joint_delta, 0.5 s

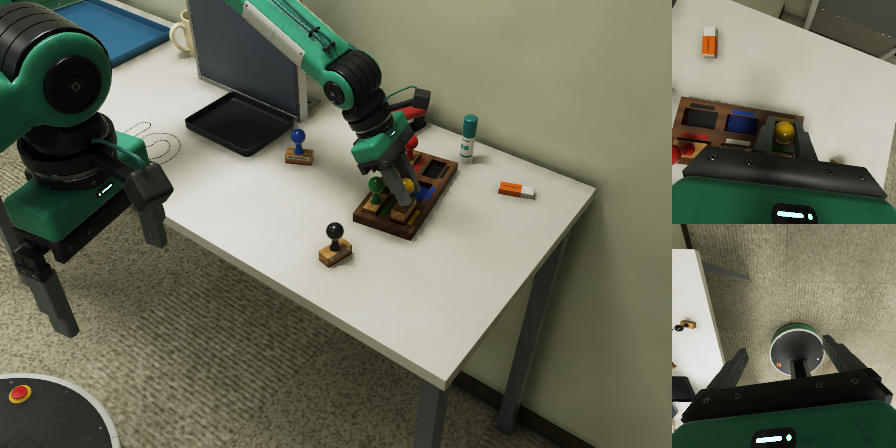R joints 107 12 -89 84 -74 96 -107, 577 36 337, 0 0 -100, 0 -100 0, 110. L joints 98 72 -121 85 86 -37 16, 657 574 67, 51 -2 -86, -2 -100 1, 26. Torso joints 606. Camera 952 -249 774, -35 66 -67, 89 45 -1

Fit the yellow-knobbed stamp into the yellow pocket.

L484494499492499516502474
